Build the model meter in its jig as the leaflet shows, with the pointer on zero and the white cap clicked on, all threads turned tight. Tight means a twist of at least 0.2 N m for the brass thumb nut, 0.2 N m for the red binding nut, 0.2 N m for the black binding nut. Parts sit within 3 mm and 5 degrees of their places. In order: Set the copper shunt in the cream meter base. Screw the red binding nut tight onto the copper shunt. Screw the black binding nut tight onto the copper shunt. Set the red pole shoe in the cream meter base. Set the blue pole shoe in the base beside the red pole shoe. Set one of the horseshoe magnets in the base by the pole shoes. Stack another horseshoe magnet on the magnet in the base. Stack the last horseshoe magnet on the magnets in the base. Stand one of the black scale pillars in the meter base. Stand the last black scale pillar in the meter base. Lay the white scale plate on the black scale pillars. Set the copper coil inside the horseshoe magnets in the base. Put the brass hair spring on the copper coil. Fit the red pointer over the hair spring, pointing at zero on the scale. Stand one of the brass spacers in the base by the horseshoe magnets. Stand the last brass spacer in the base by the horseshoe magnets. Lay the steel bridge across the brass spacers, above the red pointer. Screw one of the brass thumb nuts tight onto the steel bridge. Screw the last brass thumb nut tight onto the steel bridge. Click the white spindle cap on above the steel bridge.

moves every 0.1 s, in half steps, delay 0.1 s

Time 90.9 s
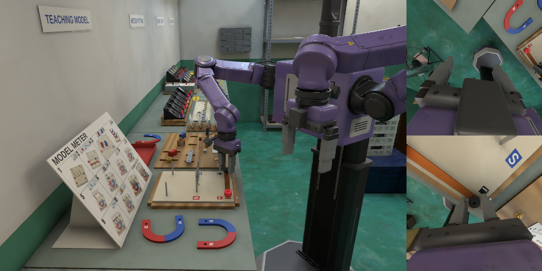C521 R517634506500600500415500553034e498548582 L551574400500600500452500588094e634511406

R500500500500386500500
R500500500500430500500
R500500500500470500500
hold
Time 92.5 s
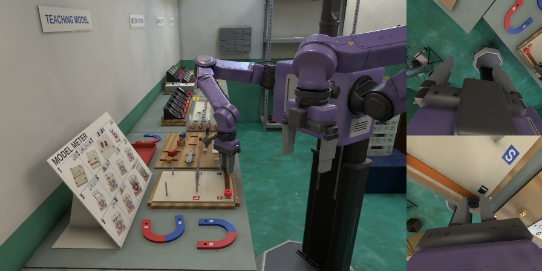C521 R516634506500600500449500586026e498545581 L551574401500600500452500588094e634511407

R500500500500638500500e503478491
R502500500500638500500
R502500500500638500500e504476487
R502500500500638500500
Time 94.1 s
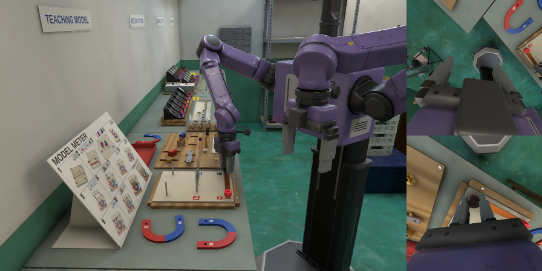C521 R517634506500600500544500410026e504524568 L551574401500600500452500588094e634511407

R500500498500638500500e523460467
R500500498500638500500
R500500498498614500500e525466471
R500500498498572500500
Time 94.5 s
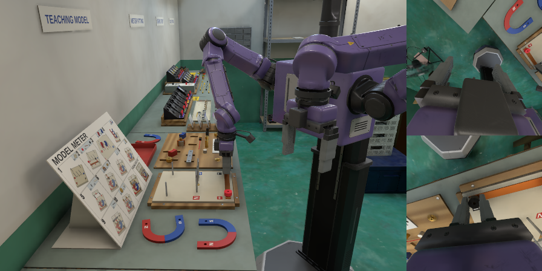C521 R517634506500600500468500405026e508517562 L551574401500600500452500588094e634511406

hold
hold
hold
hold
R500500498500500500510
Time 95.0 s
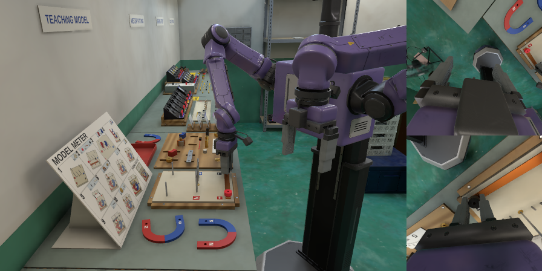C521 R517634506500600500455500411026e509516562 L551574401500600500452500588094e634511407

R500500498500500500508
hold
hold
R500500502498476500500
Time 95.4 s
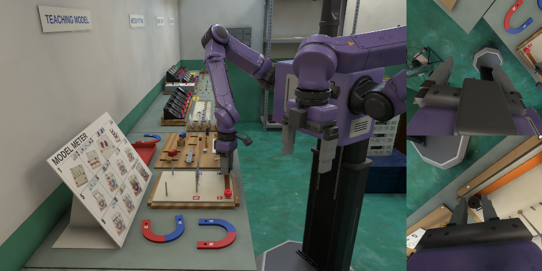C521 R517634506500600500455500411034e509517561 L551574400500600500452500588094e634511407

R500500502498434500500e484520523
R500500502500394500500
R500500500500374500500e472542536
R498500500500368500500
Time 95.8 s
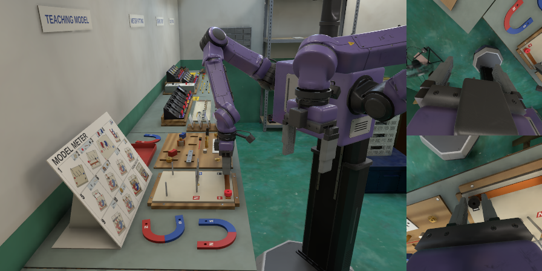C521 R517634506500600500502500400034e506521565 L551574400500600500452500588094e634511406

R500500500500366500500e476544535
R500500500500366502500
R500500500500366502500e481542528
R500500500500366500500
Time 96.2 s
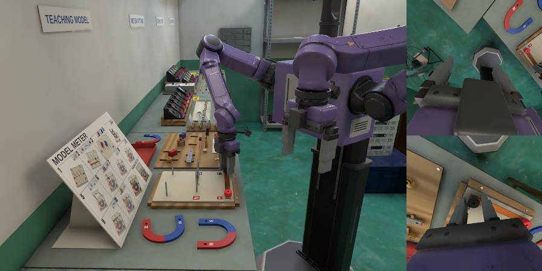C521 R517634506500600500572500430034e503527571 L551574400500600500452500588094e634511406

R500500500500366500500e485540527
R500500500500366500500
R500500500500366500500e489534520
R500500502500366500500
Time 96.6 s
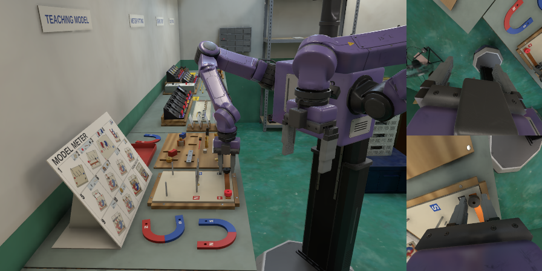C521 R517634506500600500600500501034e500533575 L551574400500600500452500588094e634511406

R500500500500366500500e491532520
R500500500500366500500
R500500500500366500500e493532516
R498500500500366500500
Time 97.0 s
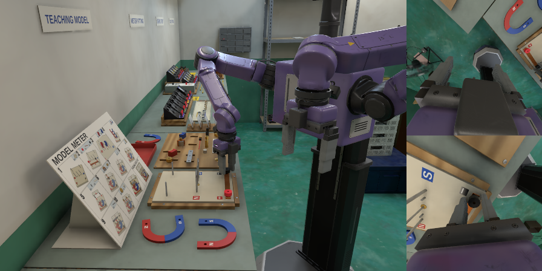C521 R517634506500600500570500572034e499539577 L551574400500600500452500588094e634511407

R500500502500364500500e495530515
R500502500500364500500
R500500500498366500500e497528515
R500500500498366500500
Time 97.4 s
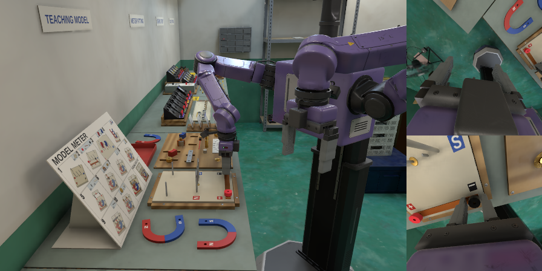C521 R517634506500600500498500600034e498543579 L551574400500600500452500588094e634511406

R500500500498366500500e498526513
R500500500500366500500
R500500500500366500500e498528511
R500498500500388500500
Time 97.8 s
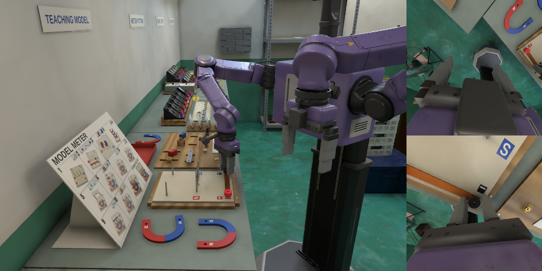C521 R517634506500600500428500570034e498547581 L551574400500600500452500588094e634511407

R500500502500430500500
hold
hold
R500500500500500500466
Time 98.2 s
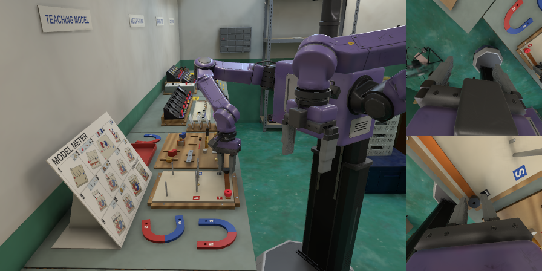C521 R517634506500600500411500545034e498549582 L551574400500600500452500588094e634511407

hold
hold
hold
R500500500500524500500
R500500500500564500500e501492494
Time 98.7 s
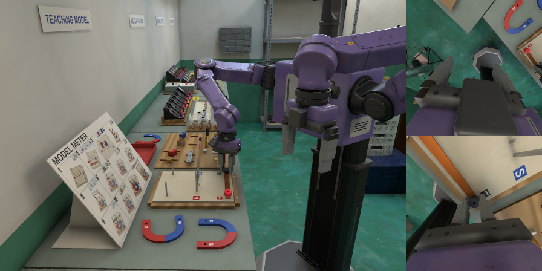C521 R517634506500600500411500545026e498549582 L551574400500600500452500588094e634511407

R500500500500604500500
R500500500500624500500e502480489
R500500500500632500500
R500500500500632500500e503476491
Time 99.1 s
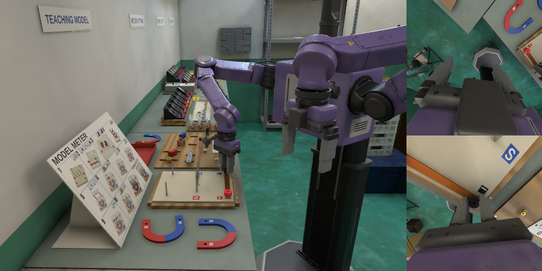C521 R517634506500600500449500586026e498545581 L551574400500600500452500588094e634511407

R500500500500634500500e503476491
R500500500500634500500
R500500500500634500500e504476487
R500500500500634500500
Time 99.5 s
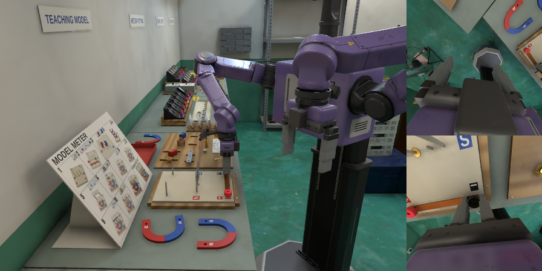C521 R517634506500600500525500597026e499541579 L551574400500600500452500588094e634511407

R500500500500634500500e504476489
R500500500500634500500
R500500500500632500500e506474487
R500500498500632500500
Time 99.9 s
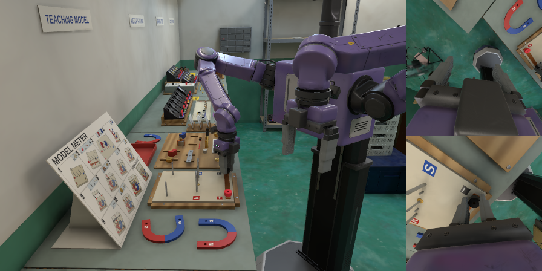C521 R517634506500600500586500552026e499536576 L551574400500600500452500588094e634511406

R500500498500632500500e507472482
R500500498500634500500
R500500498500634500500e509472482
R500500498500634500500
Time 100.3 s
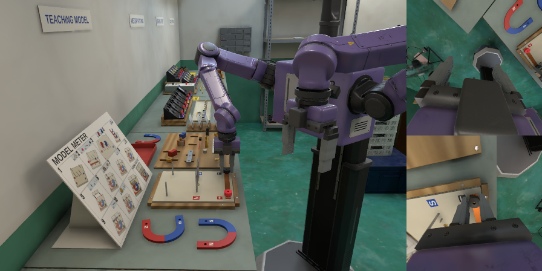C521 R517634506500600500597500477026e501531573 L551574401500600500452500588094e634511406

R500500498500634500500
R500500498500634500500e516464475
R500500498500634500500
R500500498500634500500e518466474
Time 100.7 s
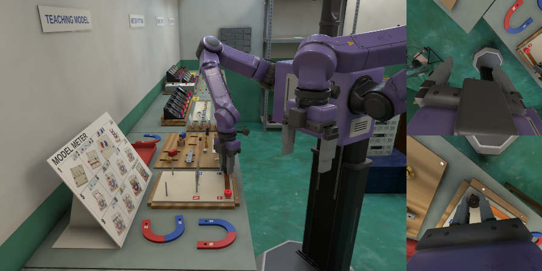C521 R517634506500600500553500415026e504525569 L551574401500600500452500588094e634511407

R500500498500634500500
R500500498498634500500e525460467
R500500498498610500500
R500500498498570500500
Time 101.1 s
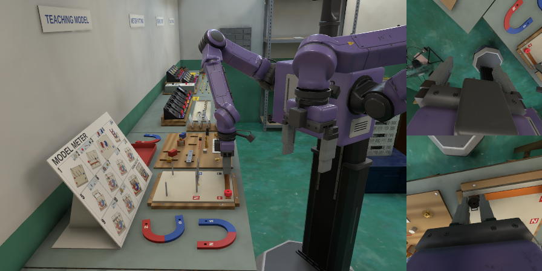C521 R517634506500600500479500402026e508519563 L551574401500600500452500588094e634511407

hold
hold
hold
hold
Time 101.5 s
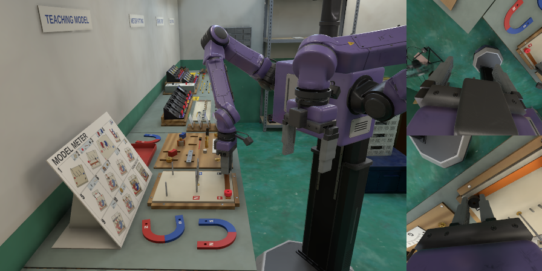C521 R516634506500600500459500409025e509517562 L551574401500600500452500588094e634511407

R500500498500530500500
R500500498500556500500e511486484
R500500498500554500500
R500500498500532500500
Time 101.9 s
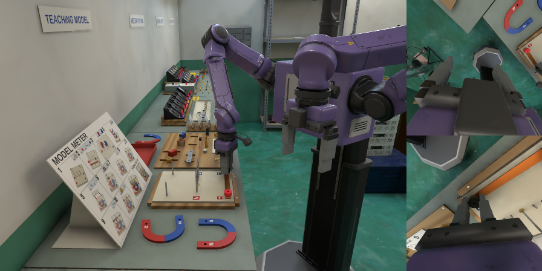C521 R516634506500600500443500418025e510516560 L551574401500600500452500588094e634511406

hold
hold
hold
R502500498500526500500e524476473
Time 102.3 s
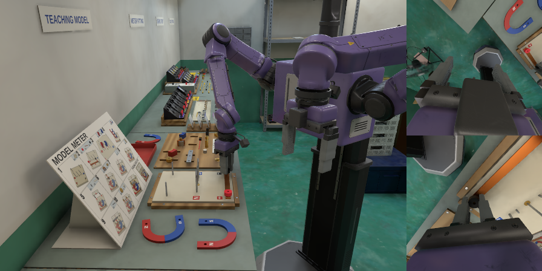C521 R517634506500600500437500423024e510515560 L551574401500600500452500588094e634511406

R502500498500546500500e544460451
R500500498500546500500e544460451
hold
hold
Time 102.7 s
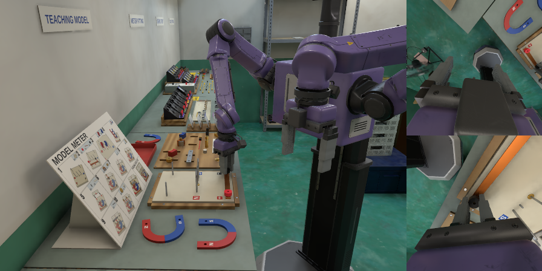C521 R517634506500600500423500436024e516510554 L551574401500600500452500588094e634511407

hold
hold
hold
R500500498498502500510
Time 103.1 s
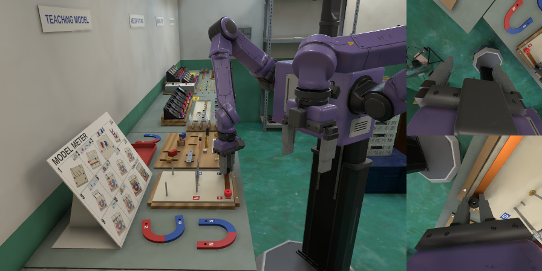C521 R517634506500600500422500438024e516510553 L551574401500600500452500588094e634511407

hold
R500500500500502500500
hold
hold
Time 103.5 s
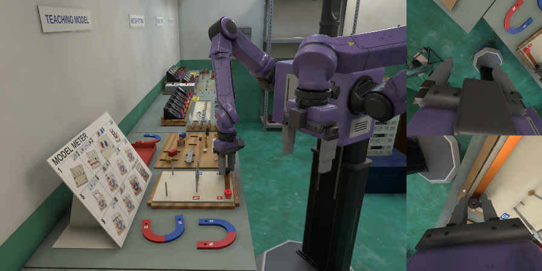C521 R516634506500600500421500439034e516510553 L551574400500600500452500588094e634511407

hold
R500478502e512484510
R497458505500496500500e520470523
R485444517500474500500
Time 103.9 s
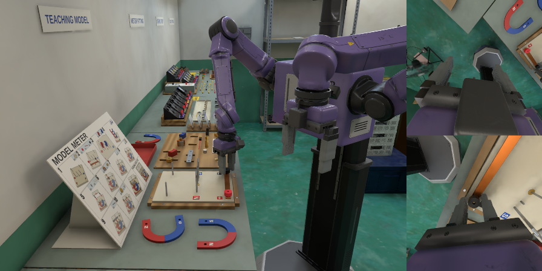C521 R516631506500600500421500438034e518508555 L551574400500600500452500588094e634511407

R471448532500446500516
R453464545500418500500
R441484555500398500500e460538615
R434498563500388500500e458554617
